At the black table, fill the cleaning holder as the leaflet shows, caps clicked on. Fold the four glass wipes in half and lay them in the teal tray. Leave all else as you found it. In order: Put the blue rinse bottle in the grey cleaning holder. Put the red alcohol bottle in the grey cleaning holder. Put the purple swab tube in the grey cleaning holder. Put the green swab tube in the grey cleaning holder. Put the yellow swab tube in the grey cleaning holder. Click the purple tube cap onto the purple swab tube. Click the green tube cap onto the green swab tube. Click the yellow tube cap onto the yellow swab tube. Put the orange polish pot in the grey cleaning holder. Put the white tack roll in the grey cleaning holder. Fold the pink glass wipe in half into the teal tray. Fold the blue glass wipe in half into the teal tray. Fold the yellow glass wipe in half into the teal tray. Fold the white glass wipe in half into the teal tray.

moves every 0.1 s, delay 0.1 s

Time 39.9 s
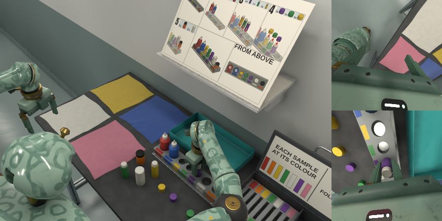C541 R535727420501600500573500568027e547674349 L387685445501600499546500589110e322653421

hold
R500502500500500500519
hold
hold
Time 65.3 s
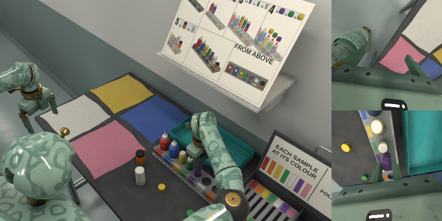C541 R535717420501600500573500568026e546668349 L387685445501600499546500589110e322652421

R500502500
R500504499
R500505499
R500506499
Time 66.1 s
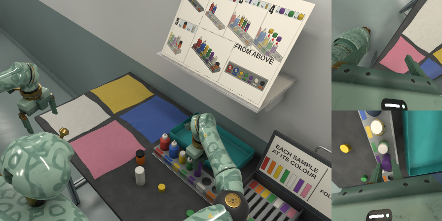C541 R535718420501600501573499568026e546669349 L387685445501600500546500589110e322652421

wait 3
R501510499
R501508499
R501505499
R501502499
R500498499
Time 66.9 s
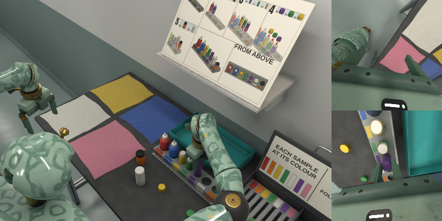C541 R535718420501600501573499568026e546669349 L387685445501600499546500589110e322652421

R500495499
R500494499
R500495499
hold
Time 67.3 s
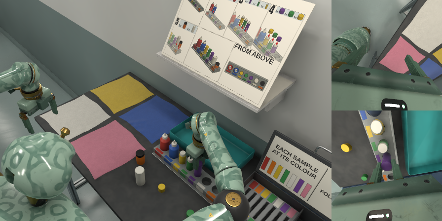C541 R535717420501600500573499568026e546668349 L387685445501600499546500589110e322652421

hold
hold
R500501500
R500502500
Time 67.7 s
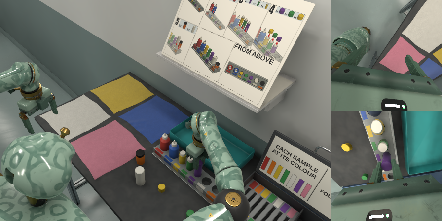C541 R535717420501600500573499568026e546668349 L387685445501600499546500589110e322652421

R499503499
R499504499
R500503500
R500502500
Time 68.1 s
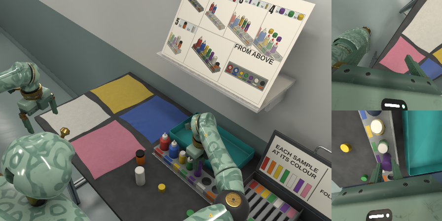C541 R535718420501600500573499568026e546669349 L387685445501600499546500589110e322652421

hold
R500501499
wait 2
R500501499500500500520
hold
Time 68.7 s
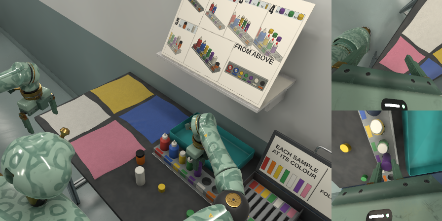C541 R535719420501600500573499568046e546669349 L387685445501600499546500589110e322652421

hold
hold
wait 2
R500494500e499501502
R499488499
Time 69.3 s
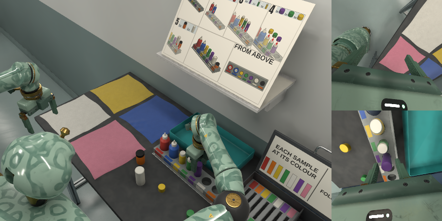C541 R535719420501600500573499568046e546669349 L387685445501600499546500589110e322652421

R499479497
R498473493
R494481478
R491494463
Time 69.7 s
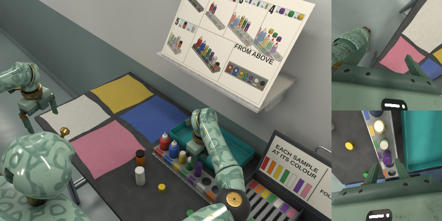C541 R534709417501600501573499568046e548664345 L387685445501600499546500589110e322652421

R490502456
R488505454
R488505454
R488507455
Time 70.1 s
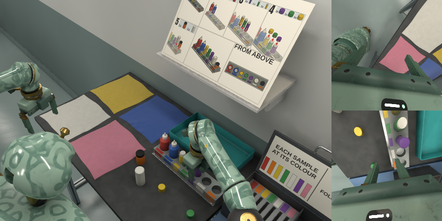C541 R530710399501600501573498568046e554667329 L387685445501600499546500589110e322652421

R489514458
R491523464
R494534478
R497541490
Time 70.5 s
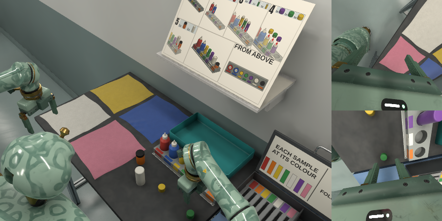C541 R526718382501600501573498568046e557673316 L387685445501600499546500589110e322652421

R499540497
R500534499
R500525499
R500515500
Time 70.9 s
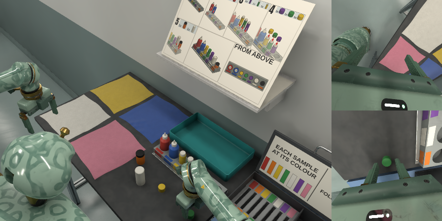C541 R526735381500600500573500568046e557679315 L387685445501600499546500589110e322652421

R500506500
hold
hold
R500499500500500500460
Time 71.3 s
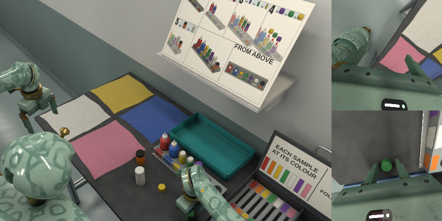C541 R526737381500600500573499568046e557680315 L387685445501600499546500589110e322652421

R500499500500500500460
R500499500500500500473
hold
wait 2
R499495499
